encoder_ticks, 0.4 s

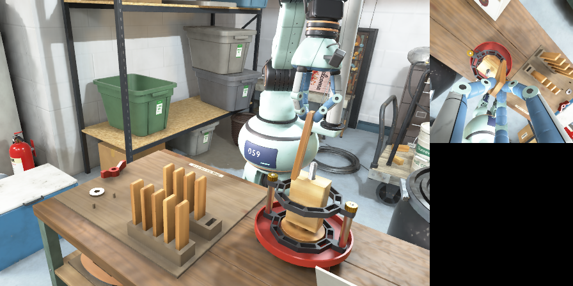R joints -33 27 69 -5 74 113, 508 311 355, 12 3 -99, 19 -98 -1, 6, tips 0 -18 146, 4 5 145, -7 5 144. Torso joints 320. Base. Camera 1121 528 549, -74 -54 -39, -60 80 4
1670,2357,2827,1995,2891,3337,6,0,-18,146,4,5,145,-7,5,144,320,0,0,2048

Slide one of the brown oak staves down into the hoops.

1551,2445,2675,1949,3016,3404,0,0,-4,139,-11,-7,133,6,-4,135,320,0,0,2048
